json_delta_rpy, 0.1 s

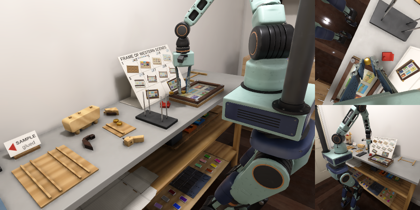R 416 -65 107, 0 0 -100, 72 69 0, 23. Base. Camera -167 747 477, 63 -66 -41, -74 -66 -6

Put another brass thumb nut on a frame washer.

{"arm": {"position": {"x": -13.8, "y": -10.2, "z": -7.1}, "rotation": {"roll": 0.1, "pitch": -0.1, "yaw": 5.0}, "grip": 0.00}}
